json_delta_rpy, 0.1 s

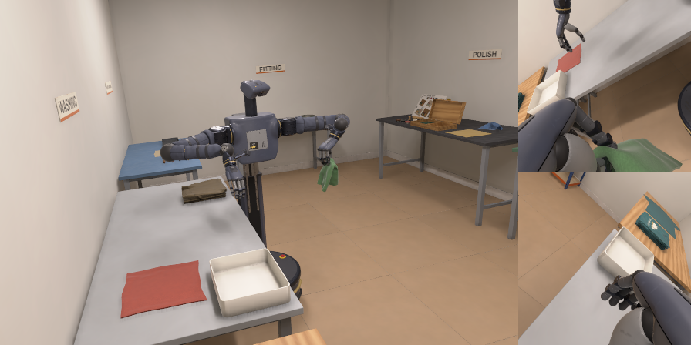R 500 -247 222, 0 0 -100, 100 0 0, 65, tips 15 7 124, 21 87 125, 4 87 125, -13 87 121, -28 90 109. L 419 274 272, 0 0 -100, -13 99 0, 3, tips 6 -31 124, 21 -47 124, 8 -53 127, -13 -50 122, -28 -49 109. Base. Camera 2153 -714 835, -90 32 -29, 35 93 -8

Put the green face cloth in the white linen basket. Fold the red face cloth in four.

{"left": {"grip": 0.00}, "base": {"forward": 1.7, "left": 0.0, "turn_left": 0.1}}
